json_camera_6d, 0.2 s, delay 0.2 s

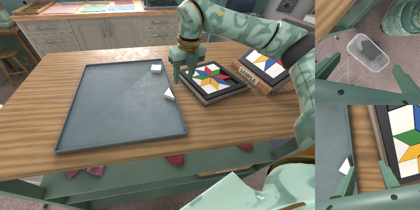R 97 -100 505, 1 67 75, 94 -25 21, 47. L -378 186 140, 0 66 75, 68 55 -49, 110. Base. Head -28 48. Camera 1310, 0 -67 -74
{"right": {"position": [0.097, -0.100, 0.505], "rotation": [-0.333, -0.701, 0.630, 0.943, -0.254, 0.215], "gripper": 0.047}, "left": {"position": [-0.378, 0.186, 0.140], "rotation": [0.733, -0.508, 0.453, 0.681, 0.549, -0.485], "gripper": 0.110}, "base": [0.000, 0.000, 0.000], "head": [-0.490, 0.837]}

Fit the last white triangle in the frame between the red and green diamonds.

{"right": {"position": [0.042, -0.071, 0.493], "rotation": [-0.288, -0.712, 0.640, 0.958, -0.223, 0.182], "gripper": 0.047}, "left": {"position": [-0.378, 0.186, 0.140], "rotation": [0.733, -0.508, 0.452, 0.681, 0.549, -0.485], "gripper": 0.110}, "base": [0.000, 0.000, 0.000], "head": [-0.491, 0.837]}
